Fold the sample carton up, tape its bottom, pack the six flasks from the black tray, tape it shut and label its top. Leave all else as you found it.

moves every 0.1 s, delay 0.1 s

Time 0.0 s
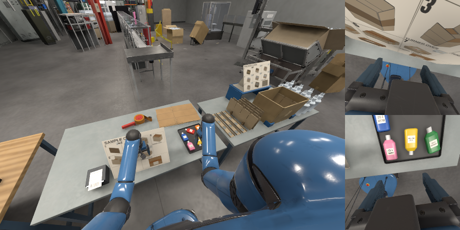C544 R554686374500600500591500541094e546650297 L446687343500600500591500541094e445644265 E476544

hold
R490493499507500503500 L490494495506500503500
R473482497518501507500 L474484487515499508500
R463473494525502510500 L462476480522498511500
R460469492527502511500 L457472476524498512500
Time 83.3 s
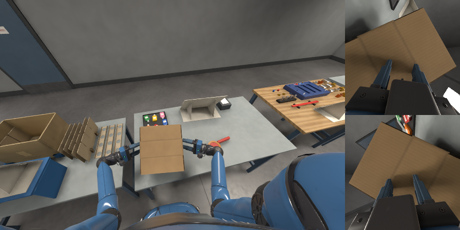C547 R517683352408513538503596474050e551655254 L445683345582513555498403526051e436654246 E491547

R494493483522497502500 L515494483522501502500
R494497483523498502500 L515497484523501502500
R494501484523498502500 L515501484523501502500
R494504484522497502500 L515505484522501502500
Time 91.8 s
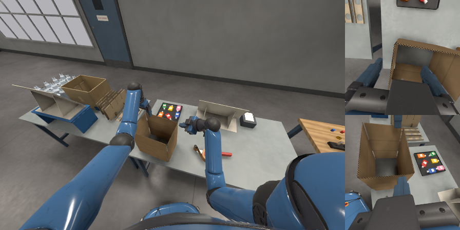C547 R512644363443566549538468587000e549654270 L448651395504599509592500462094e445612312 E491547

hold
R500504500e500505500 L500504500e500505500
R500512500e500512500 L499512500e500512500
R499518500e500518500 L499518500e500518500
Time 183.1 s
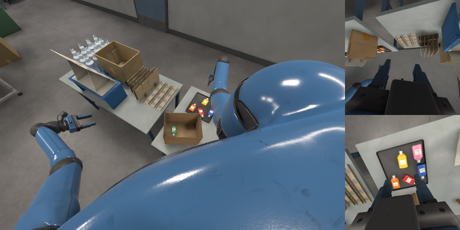C562 R582684415500600500582500442056e559620339 L367671335562557554443486581056e394626256 E470562

R500522500e500520500 L499522500e499520500
R500525500e500520500 L500526500e499519501
R500523500e500520500 L500523500e500519501
R500520500e500520500 L500520500e500520500
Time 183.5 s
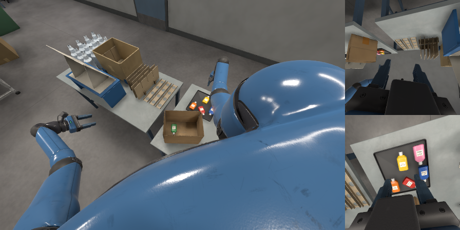C562 R582685415500600500582500442056e559619339 L367673335562557554443486581056e394626256 E470562

R500519500e500520500 L500519500e500520500
R500520500e500520500 L501520499e500521500
R500520499e500520500 L500520500e500521500
R500520499e500521500 L500520500e500520500
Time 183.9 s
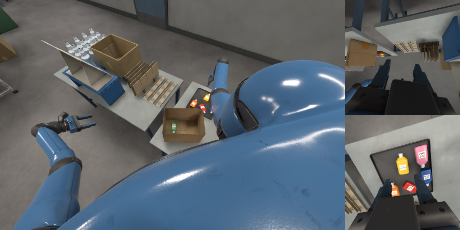C562 R582685416500600500582500442056e559619339 L367673335562557554443486581056e394626256 E470562

R500519500e500520500 L500518500e500520500
R500519500e500520500 L500518500e500520500
R500520500e500520500 L500520500e500520500
R500519500e500521500 L500520499e500521500
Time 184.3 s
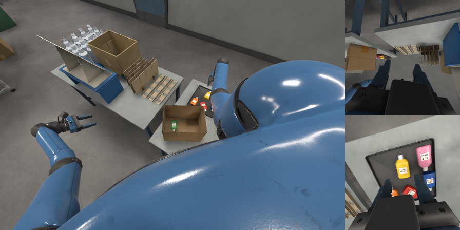C562 R582685415500600500582500442056e559619339 L367673335562557554442486581056e394626256 E470562

R500519500e500521500 L500520499e500521500
R500520500e500521500 L500520500e500521500
R500520499e500521500 L500519500e500521500
R500516500e500521499 L500516500e501521500
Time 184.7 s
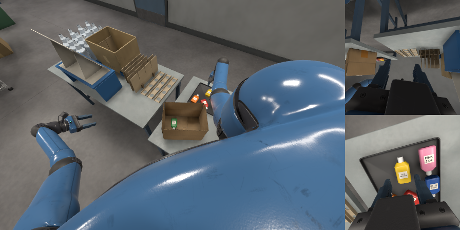C562 R582685416500600500582500442056e559619339 L367672335562557554442486581056e394626256 E470562

R500511500e500518500 L500511500e501518499
R500505500e500509500 L501505500e501510499
hold
L500501499
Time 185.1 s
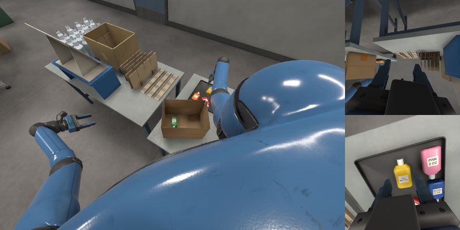C562 R582683416500600500582500442056e559618339 L367670335562557554443486581056e395625256 E470562

L500501499
hold
hold
R500507499500501500500
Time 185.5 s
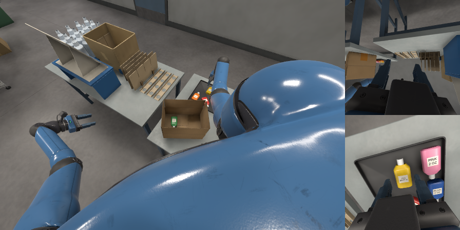C562 R582683416500600500582500442056e559618339 L367671335562557554442486581056e394625256 E470562

R500516499
R500520500
R500520500
R500521500
